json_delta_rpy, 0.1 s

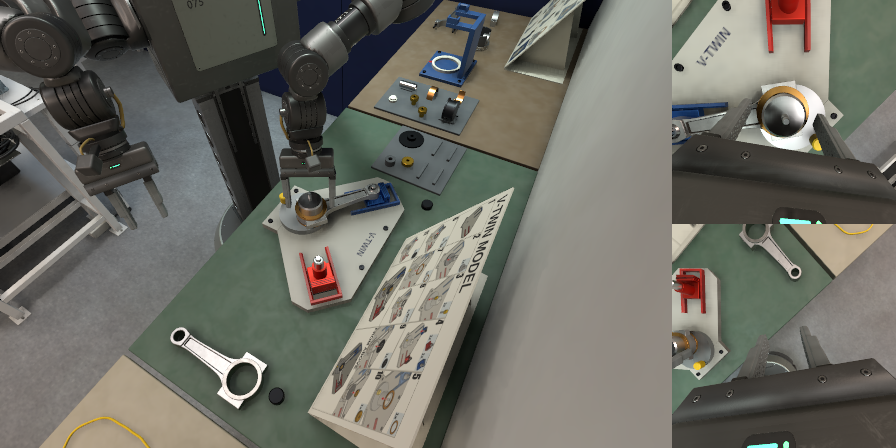R 459 -337 198, 40 -4 -92, -7 -100 1, 44. L 506 -33 80, 27 -18 -95, -55 -83 0, 87. Base. Camera 984 -255 705, -51 31 -81, 55 84 -3

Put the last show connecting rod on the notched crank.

{"right": {"position": {"x": 18.1, "y": -1.8, "z": -9.9}, "rotation": {"roll": -0.2, "pitch": 2.0, "yaw": 2.4}, "grip": 0.50}, "left": {"position": {"x": -0.9, "y": 7.8, "z": 14.9}, "rotation": {"roll": -0.1, "pitch": -0.4, "yaw": 1.0}}}
